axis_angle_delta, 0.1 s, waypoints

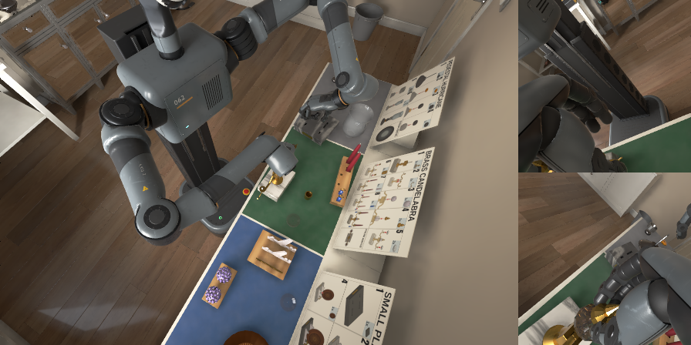R 378 100 193, -2 0 -100, -45 89 1, 17, tips 14 29 123, 25 63 124, 6 63 123, -14 43 56. L 377 301 270, -1 1 -100, 90 43 -1, 45, tips 17 -16 124, 26 -77 125, 6 -78 125, -13 -40 67. Base. Camera 626 -284 996, -30 33 -89, 74 67 0

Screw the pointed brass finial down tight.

right position: 0.0 0.1 0.0; rotation: -0.02 -0.05 -1.00 5.8; gripper: 0.2; thumb: 0.9 3.1 -1.3; index: -0.1 -1.1 -0.4; middle: 0.0 -1.3 -0.6; ring: 0.0 -0.1 0.0
left position: 0.0 0.0 -0.1; rotation: -0.83 -0.53 -0.15 0.6; gripper: 4.7; thumb: 0.0 0.0 0.0; index: 0.0 0.0 0.0; middle: 0.0 0.0 0.0; ring: 0.0 0.0 0.0
base: 0.0 0.0 0.0
